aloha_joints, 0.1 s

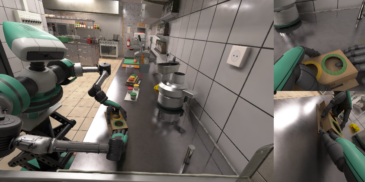R joints -68 137 60 72 157 -62 -100, 577 -160 791, 4 21 -98, -17 96 20, 30, tips 56 104 74, 27 143 97, 5 154 101, -18 145 97, -40 123 85. L joints 106 33 -98 120 40 -79 131, 532 -12 853, 23 -42 -88, -89 -46 -2, 85, tips 15 -2 125, 24 -102 125, 6 -101 126, -10 -41 58, -21 -40 52. Torso joints 149. Base. Camera 693 -606 1345, -7 90 -43, 99 11 7
[1.843, 0.579, -1.712, 2.089, 0.704, -1.384, 2.286, 0.88, 0.015, -0.002, 0.125, 0.024, -0.102, 0.125, 0.006, -0.101, 0.126, -0.010, -0.041, 0.058, -0.021, -0.040, 0.052, -1.180, 2.393, 1.047, 1.248, 2.747, -1.090, -1.749, 0.31, 0.056, 0.104, 0.074, 0.027, 0.143, 0.097, 0.005, 0.154, 0.101, -0.018, 0.145, 0.097, -0.040, 0.123, 0.085, 0.149, 0.000, 0.000, 0.000]

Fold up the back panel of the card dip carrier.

[1.840, 0.573, -1.706, 2.085, 0.720, -1.379, 2.279, 0.71, 0.016, -0.013, 0.125, 0.023, -0.089, 0.127, 0.006, -0.094, 0.126, -0.010, -0.042, 0.056, -0.021, -0.040, 0.052, -1.160, 2.426, 0.994, 1.253, 2.676, -1.052, -1.702, 0.16, 0.056, 0.104, 0.075, 0.026, 0.127, 0.111, 0.005, 0.124, 0.124, -0.018, 0.145, 0.097, -0.040, 0.123, 0.085, 0.148, 0.000, 0.000, 0.000]
